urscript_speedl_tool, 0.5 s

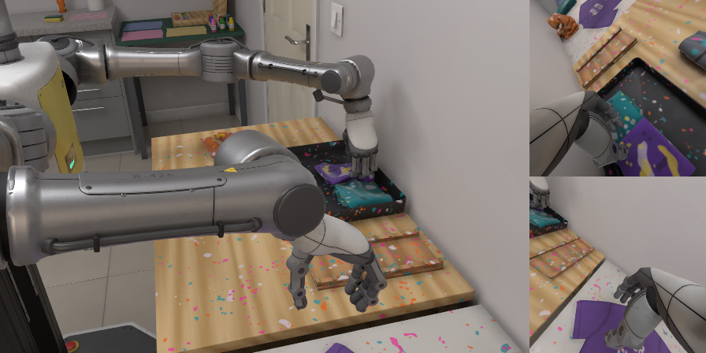R 66 446 461, -8 100 -1, 97 8 22, 59, tips 12 13 134, 25 88 135, 7 88 135, -11 89 131. L 200 554 1021, 1 91 42, -20 -41 89, 30, tips 15 -28 134, 25 -74 136, 7 -74 135, -11 -74 131. Base. Camera 1427, -2 49 87, 100 4 0

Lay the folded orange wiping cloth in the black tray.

speedl(in_tool([0.000, 0.000, 0.000, 0.00, 0.00, 0.00]), a=5) # right
rq_move(110) # right
set_thumb([0.000, 0.000, 0.000]) # right
set_index([0.000, 0.000, 0.000]) # right
set_middle([0.000, 0.000, 0.000]) # right
set_ring([0.000, 0.000, 0.000]) # right
speedl(in_tool([0.011, 0.006, -0.070, 0.26, 0.00, -0.04]), a=5) # left
rq_move(164) # left
set_thumb([-0.001, 0.007, 0.000]) # left
set_index([0.000, -0.009, 0.000]) # left
set_middle([0.000, -0.006, 0.000]) # left
set_ring([0.000, -0.009, 0.000]) # left
set_base([0.000, 0.000, 0.000])
